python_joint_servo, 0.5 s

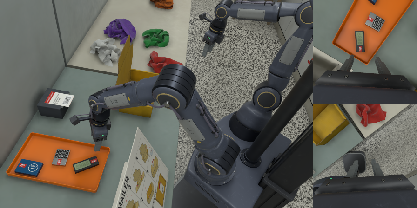R joints -10 6 -3 102 -21 71 10, 408 -245 288, 7 0 -100, 4 -100 0, 40. L joints 8 27 -15 98 -27 44 58, 466 404 126, 7 16 -99, 88 -48 -1, 64. Torso joints 543. Base. Camera -7 715 958, 39 -56 -73, -74 -66 11
right.servo_j([-0.168, 0.108, -0.054, 1.782, -0.365, 1.240, 0.176])
right.gripper.move(0.040)
left.servo_j([0.131, 0.479, -0.263, 1.702, -0.474, 0.776, 1.013])
left.gripper.move(0.064)
torso.move(0.543)
base.move(0.000, 0.000, 0.000)

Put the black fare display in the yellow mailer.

left.servo_j([0.189, 0.537, -0.325, 1.691, -0.473, 0.669, 1.085])
